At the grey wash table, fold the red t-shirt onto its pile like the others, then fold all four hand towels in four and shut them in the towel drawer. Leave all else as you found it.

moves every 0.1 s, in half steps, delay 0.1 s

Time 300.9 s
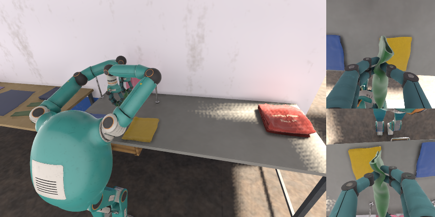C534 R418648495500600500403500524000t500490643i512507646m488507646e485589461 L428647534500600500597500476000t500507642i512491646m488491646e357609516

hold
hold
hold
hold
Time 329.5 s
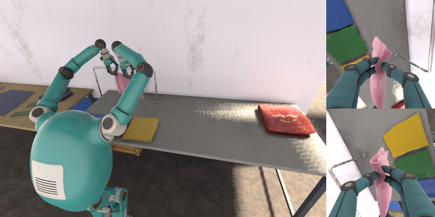C534 R439619534517596523442528424002t500490643i512509646m488508646e474583465 L406619559517596523558472576002t500509643i512490646m488489646e335600520

R489522459491520506500 L507520481491522506500
R487520460491522506500e506496487 L509520480493522505500
R485520460493522507500e507494484 L509520480493522507500e508500499
R487520460493524509500 L511522482493522507500e509494494
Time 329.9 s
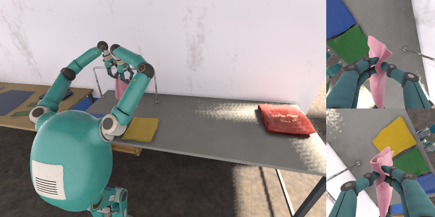C534 R436624525515598514429521433002t500489643i512508646m488508646e476582463 L408624555515598514572480567002t500509643i512490646m488490646e337601521

R487522460493524507500 L513520481495524507500
R485524460493524507500 L515524481495526507500
R485522462495526509500 L515522481495526507500
R485522462495528509500 L517522483495526507500
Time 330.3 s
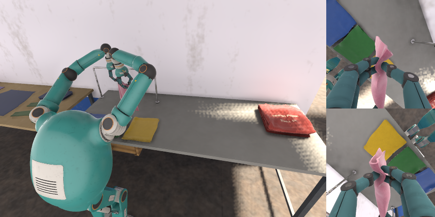C534 R432630515511599507414513450001t500489643i512508646m488508646e479583460 L412630550511599507586487550002t500509643i512490646m488490646e341602521

R483524462495528507500e514512498 L519522482495528507500
R484524464495528507500t500507498e514514500 L521524480497528507500e521504494
R484526466495530509500e516514499 L521526480497530507500e519498493
R482524467497530509500i500491497m500491497e516514499 L523524480497530507500e523500492
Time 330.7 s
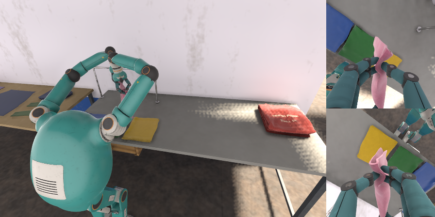C534 R429635508507600503406508467001t500490643i512508646m488508646e482585460 L415635546507600503594493533002t500509643i512490646m488490646e346603519

R480526469497532507500e512512500 L525526479499532504500
R483526471497532507500t500507497i500491496e510512500 L527526479499532504500
R481526473499532506500t500508497i500491496m500490496e512514500 L527524479499532504500
R481526475499532504500e508508499 L526526477501532504500
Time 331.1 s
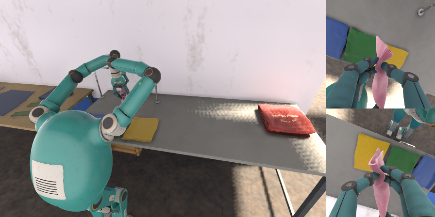C534 R425640501503600500400503491001t500489643i512507646m488507646e485588460 L421640541503600500600497509001t500509643i512490646m488490646e352606518

R484524476499530504500i500491496 L525526479501530504500
R484520480501528504500 L525520479501528504500
R485518486501524504500 L521518482500524502500
R488516490500520502500 L518516485500520502500
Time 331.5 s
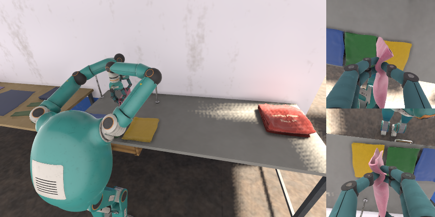C534 R421646496500600500401500515001t500489643i512507646m488507646e485588459 L427646536501600500599500485001t500509643i512490646m488490646e357608516

R490514492500518500500i500491496 L514514487500516500500
R493510493500514502500e501506506 L510510490500514500500
R495506495498508502500e505510507 L507506495500510500500
R498504498498504500500 L506504497
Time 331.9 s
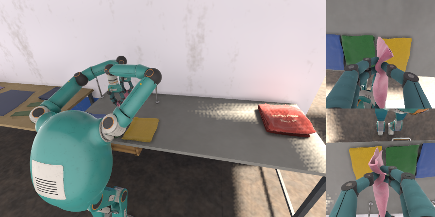C534 R419648495500600500403500523000t500489644i512507646m488507646e485589460 L429648534500600500597500477001t500509643i512490646m488490646e359609516

R500502500500502500500 L502502498500502500500
R500500500
hold
hold
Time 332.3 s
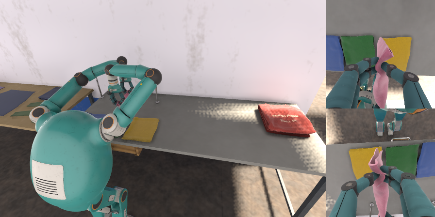C534 R419648495500600500403500524000t500489644i512507646m488507646e485589460 L429648534500600500597500476001t500509643i512490646m488490646e359609516

hold
hold
hold
hold
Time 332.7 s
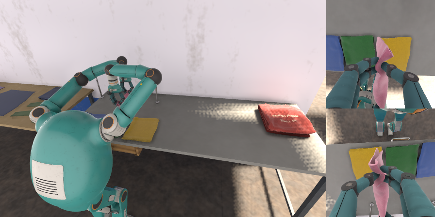C534 R419648495500600500403500524000t500489644i512507646m488507646e485589460 L429648534500600500597500476001t500509643i512490646m488490646e359609516

B500499500
B500497500
B500494500
B500491500
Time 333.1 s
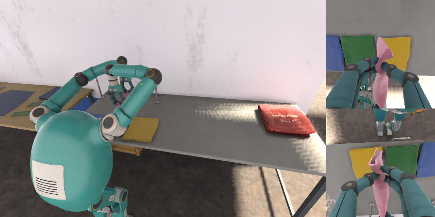C534 R421648494500600500403500524000t500489644i512507646m488507646e487589460 L431648534500600500597500476001t500509643i512490646m488490646e360609515

B500489500
B500487500
B500484500
B500482500
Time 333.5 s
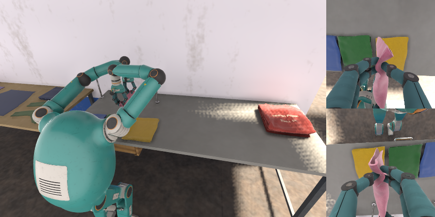C534 R426648493500600500403500524000t500489644i512507646m488507646e492589458 L436648533500600500597500476001t500509643i512490646m488490646e366609514

B500479499
B500477499
B500475500
B500473500
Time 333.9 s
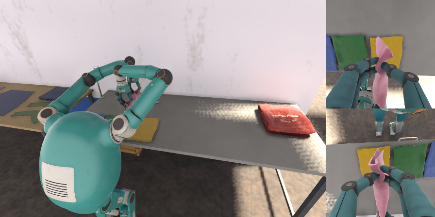C534 R436648491500600500403500524000t500489644i512507646m488507646e502589456 L446648530500600500597500476001t500509643i512490646m488490646e375609512

B500471500
B500470500
B500468500
B500466499
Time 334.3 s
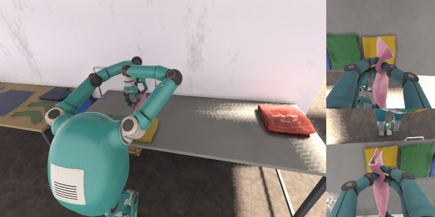C534 R449648487500600500403500524000t500489644i512507646m488507646e515589453 L459648527500600500597500476001t500509643i512490646m488490646e388609508

B499465499
B499464500
B500463500
B500462500
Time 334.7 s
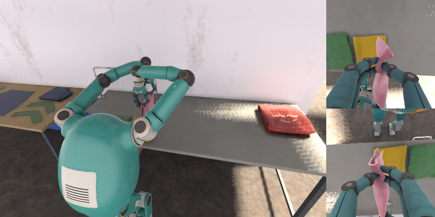C534 R467648483500600500403500524000t500489644i512507646m488507646e531589448 L477648522500600500597500475001t500509643i512490646m488490646e404609504

B500462500
B500461500
B500461499
B500461499
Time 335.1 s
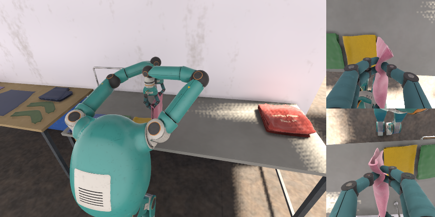C534 R482648479500600500403500524000t500489644i512507646m488507646e548589444 L492648518500600500597500475001t500509643i512490646m488490646e421609500

B500461500
B500462500
B500462499
B500462499
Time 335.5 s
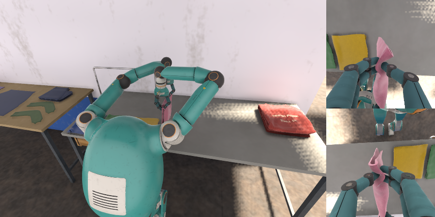C534 R498648475500600500403500525000t500489644i512507646m488507646e564589440 L508648514500600500597500475001t500509643i512490646m488490646e438609496

B500464500
B500465500
B500465500
B500467500
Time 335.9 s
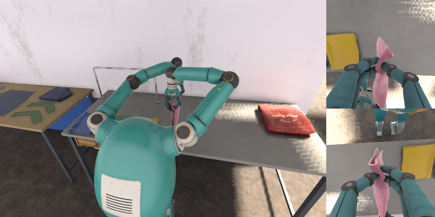C534 R514648471500600500403500525000t500489644i512507646m488507646e580589436 L524648510500600500597500475001t500509643i512490646m488490646e454609492

B499469500
B499470499
B500471499
B500474500
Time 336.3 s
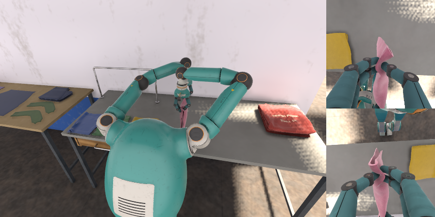C534 R529648467500600500403500525000t500489644i512507646m488507646e593589432 L539648506500600500597500475001t500509643i512490646m488490646e467609489

B500476500
B500478500
B500480500
B500483500
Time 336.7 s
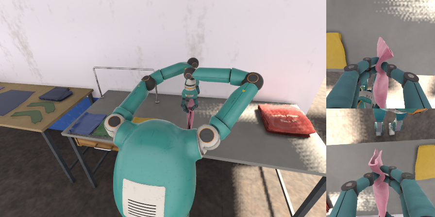C534 R537648465500600500403500525000t500489644i512507646m488507646e603589430 L547648504500600500597500475001t500509643i512490646m488490646e476609486

B500485500
B500487500
B500490500
B500493500
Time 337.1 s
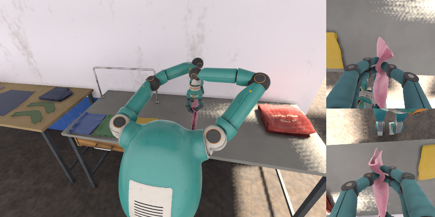C534 R543648463500600500403500525000t500489644i512507646m488507646e608589428 L553648502500600500597500475001t500509643i512490646m488490646e482609485

B500495500
hold
hold
hold
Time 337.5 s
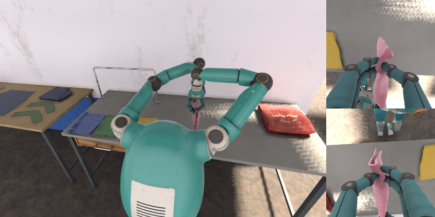C534 R544648463500600500403500525000t500489644i512507646m488507646e609589428 L554648502500600500597500475001t500509643i512490646m488490646e483609484

hold
hold
hold
hold
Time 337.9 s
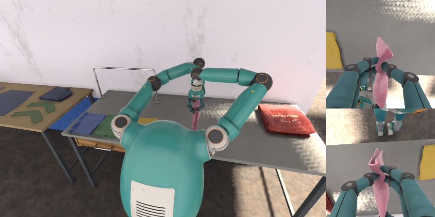C534 R544648463500600500403500525000t500489644i512507646m488507646e609589428 L554648502500600500597500475001t500509643i512490646m488490646e483609484

hold
hold
hold
hold
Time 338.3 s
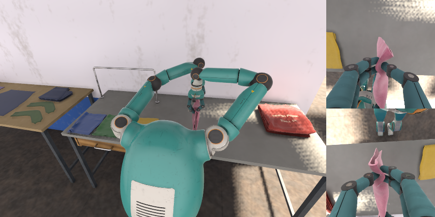C534 R544648463500600500403500525000t500489644i512507646m488507646e609589428 L554648502500600500597500475001t500509643i512490646m488490646e483609484

hold
hold
hold
hold
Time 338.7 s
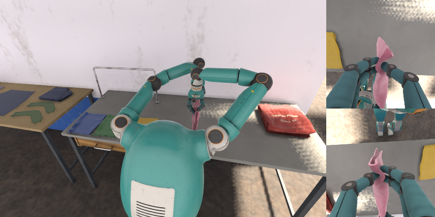C534 R544648463500600500403500525000t500489644i512507646m488507646e609589428 L554648502500600500597500475001t500509643i512490646m488490646e483609484

hold
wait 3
Li500508497
R500502500 L500502500
R498506500 L498506500
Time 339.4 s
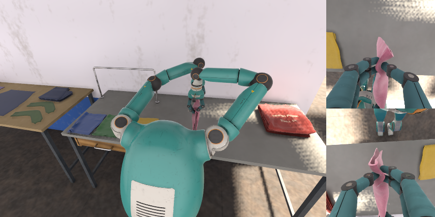C534 R544648463500600500403500525000t500489644i512507646m488507646e609589428 L554648502500600500597500475001t500509643i512491646m488490646e483609485

R498514498 L496514501
R494528499 L494528501
R490540500500500498500 L492540501500500498500
R486552500499500496500 L487550504499500496500
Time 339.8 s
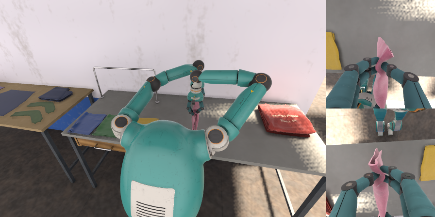C534 R542654463501600500403501525000t500489644i512507646m488507646e609590430 L553654502501600500597499475001t500509643i512491646m488490646e480612487

R480558501499500494500 L481558505499500494500
R474558503498500490500e463500543 L475558508496498490500
R470554505498500488500e449496547 L469554509496498489500
R465550506496500487500 L465550510495500485500
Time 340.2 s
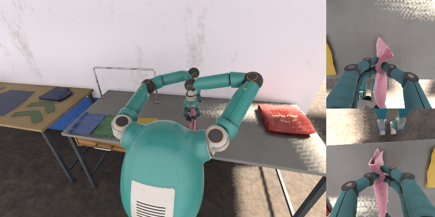C534 R537667463508600498403508525000t500489644i512506646m488507646e601591440 L547666504507600498597493476001t500509643i512491646m488491646e469620495

R463546507495500483500 L464546512495500483500
R459544509497500482500 L458544515497500482500
R455542510497500484500t500509496 L456542514497500484500
R453540508495500485500 L453540512495500485500
